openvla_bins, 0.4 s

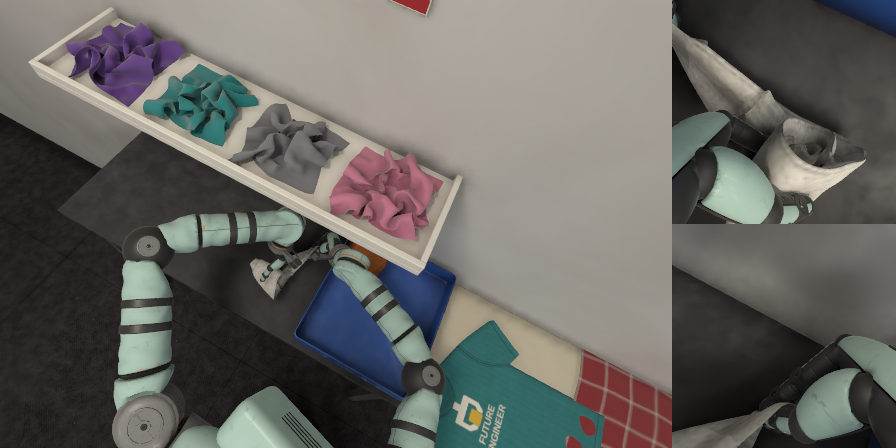R -56 68 1036, -63 28 73, 27 -80 54, 0, tips 11 37 104, 18 41 105, 4 36 103. L -184 142 952, -64 74 20, -31 -2 -95, 12, tips 13 -27 105, 18 -51 106, 4 -52 106. Base. Camera 1776, 12 -45 -89

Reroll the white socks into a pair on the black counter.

129 128 130 128 128 128 0 128 128 128 128 128 128 128 128 128 125 134 133 127 127 128 0 129 127 128 128 128 128 128 128 127 128 128 128
